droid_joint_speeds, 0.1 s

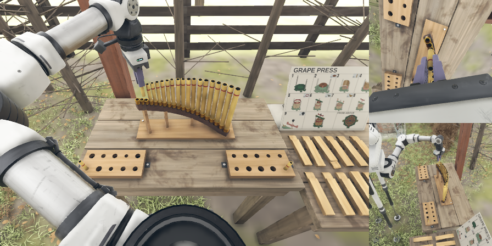R joints -66 111 83 92 69 96 -149, 741 150 282, 1 0 -100, 86 51 1, 12. Torso joints 601. Base. Head 0 49. Camera 248 0 630, 66 0 -75, 0 -100 0

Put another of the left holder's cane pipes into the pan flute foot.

[0.07, -0.04, 0.06, 0.01, 0.04, -0.06, -0.05, 1.00, 0.000, 0.000, 0.000, 0.00, 0.00, 0.00]
